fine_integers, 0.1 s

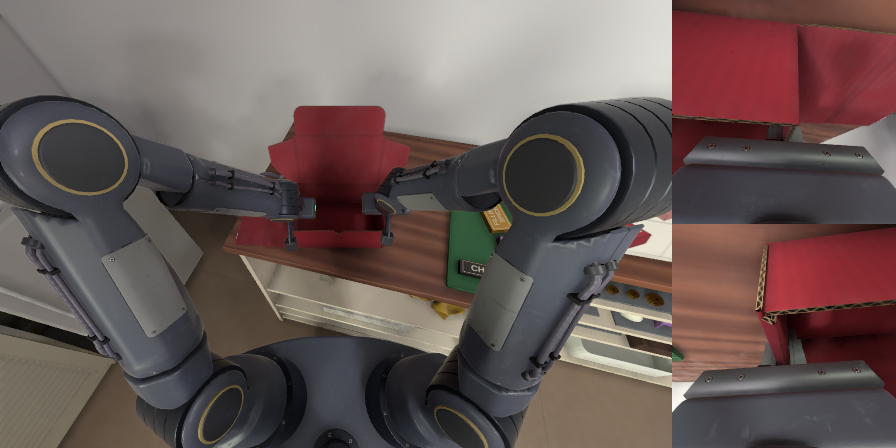R 489 -118 831, 47 0 -88, 1 100 0, 11. L 491 106 821, 52 0 -85, 0 100 0, 3. Base. Head 0 55. Camera 43 0 1406, 57 0 -82, 0 -100 0
48940,-11834,83069,129,26513,-32,1141,49051,10560,82062,21,25918,-17,278,0,0,0,15,9597

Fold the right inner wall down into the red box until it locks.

48971,-11822,81138,129,26516,-34,841,49174,10574,82023,-1,25822,-31,422,-1,4,3,16,9594
